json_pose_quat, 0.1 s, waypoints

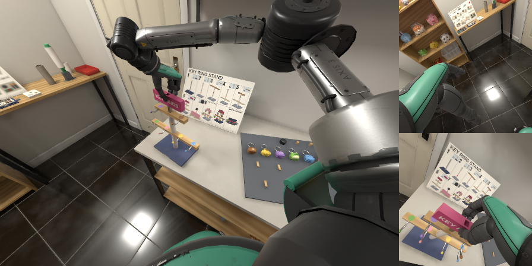R 550 -121 1115, 1 -1 -100, 50 -86 1, 16, tips 13 31 124, 23 62 125, 6 62 126, -10 43 56, -22 42 51. L 253 463 1276, 11 -17 -98, -82 -57 1, 96, tips 15 12 123, 21 -106 124, 4 -106 125, -13 -107 122, -28 -104 102. Base. Head -25 43. Camera 98 -35 1378, 63 -31 -71, -42 -91 2
{"right": {"position": [0.550, -0.121, 1.115], "rotation": [0.004, 0.965, 0.261, 0.003], "gripper": 0.016, "thumb": [0.013, 0.031, 0.124], "index": [0.023, 0.062, 0.125], "middle": [0.006, 0.062, 0.126], "ring": [-0.010, 0.043, 0.056], "little": [-0.022, 0.042, 0.051]}, "left": {"position": [0.253, 0.463, 1.276], "rotation": [0.050, 0.882, -0.461, 0.088], "gripper": 0.096, "thumb": [0.015, 0.012, 0.123], "index": [0.021, -0.106, 0.124], "middle": [0.004, -0.106, 0.125], "ring": [-0.013, -0.107, 0.122], "little": [-0.028, -0.104, 0.102]}, "base": [0.000, 0.000, 0.000], "head": [-0.435, 0.748]}

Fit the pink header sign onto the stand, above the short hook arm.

{"right": {"position": [0.550, -0.122, 1.110], "rotation": [0.011, 0.971, 0.240, -0.003], "gripper": 0.002, "thumb": [0.015, 0.059, 0.113], "index": [0.021, 0.050, 0.120], "middle": [0.005, 0.048, 0.119], "ring": [-0.010, 0.042, 0.056], "little": [-0.021, 0.041, 0.051]}, "left": {"position": [0.252, 0.462, 1.277], "rotation": [0.055, 0.882, -0.460, 0.087]}, "head": [-0.440, 0.729]}
